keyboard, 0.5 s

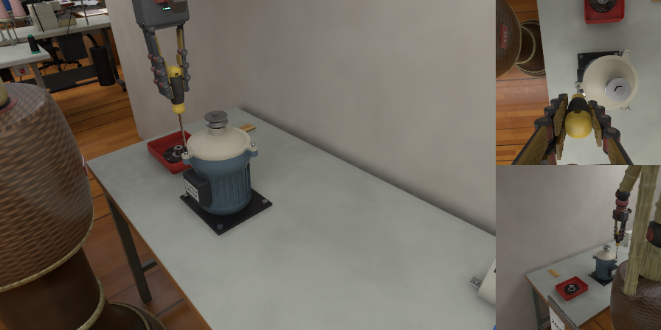R -167 254 702, 0 100 0, 80 0 60, 31. Base. Camera 623, -3 55 83, 100 5 0

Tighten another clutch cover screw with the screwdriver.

> d2 s1 k1 e58 x31
